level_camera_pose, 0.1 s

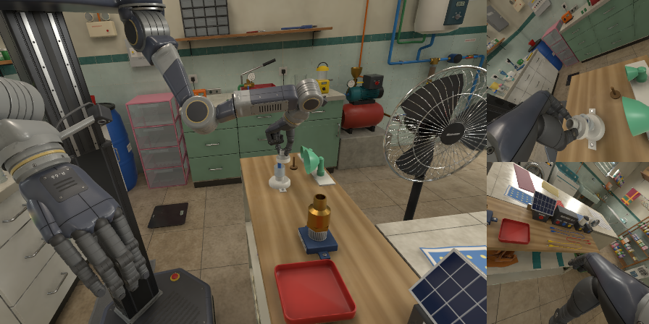R -200 258 255, 0 100 0, 83 0 -56, 96, tips 15 -12 123, 21 106 124, 4 106 125, -13 107 122, -28 104 102. L 109 357 794, -1 100 1, 61 1 -79, 8, tips 17 -29 124, 16 -59 125, 7 -45 62, -10 -43 56, -22 -41 51. Base. Camera 501, -3 44 90, 100 7 0
R450564314500600500583500444096t500500500i500500500m500500500r500500500l500500500 L527589448499600501561501421008t500500500i500500500m500500500r500500500l500500500 B500500500

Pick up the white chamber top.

L526589452499600501572501431000t502475491i505524489
